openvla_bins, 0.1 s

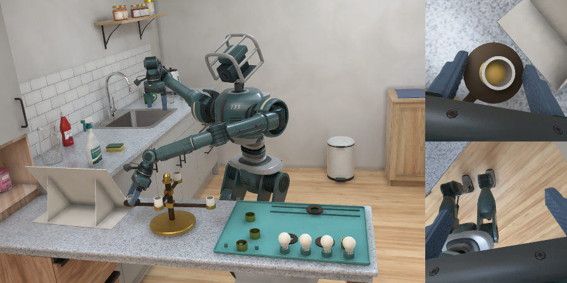R -268 -169 2106, 9 94 32, -69 -17 70, 110. L -352 250 1879, -44 89 11, -34 -28 90, 65. Base. Camera 920, -9 -94 -32

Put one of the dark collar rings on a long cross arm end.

128 128 128 128 128 128 255 128 128 128 128 128 128 200 128 128 128
